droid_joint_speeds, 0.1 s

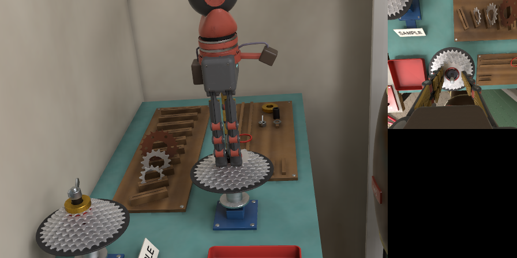R joints -5 -20 73 84 -1 44 11, 471 40 141, -1 -1 -100, -9 -100 1, 50. Torso joints 254. Base. Camera 446 867 577, 9 -90 -43, -99 -4 -12

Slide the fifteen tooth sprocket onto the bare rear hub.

[-0.01, -0.02, -0.01, 0.01, 0.00, 0.01, 0.01, 0.61, 0.000, 0.000, 0.000, 0.00]
